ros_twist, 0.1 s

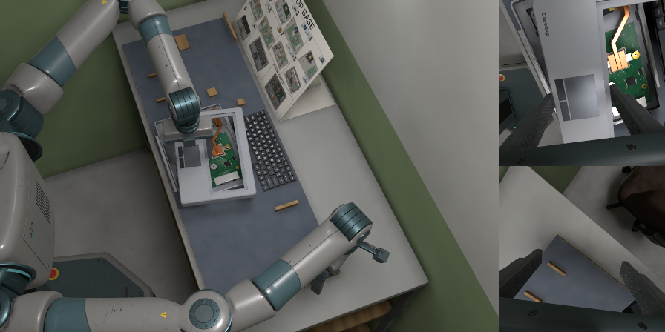R 797 -153 1069, 0 0 -100, -71 -70 0, 128. L 479 265 934, 0 0 -100, 100 4 0, 91. Base. Camera 525 -632 2510, 6 47 -88, 99 -11 1

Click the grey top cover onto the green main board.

right_twist: {linear: {x: 0.000, y: 0.000, z: 0.000}, angular: {x: 0.00, y: 0.00, z: 0.00}}
right_gripper: {position: 0.128}
left_twist: {linear: {x: -0.056, y: 0.066, z: -0.062}, angular: {x: -0.01, y: -0.02, z: 0.42}}
left_gripper: {position: 0.080}
cmd_vel: {linear: {x: 0.000, y: 0.000}, angular: {z: 0.00}}
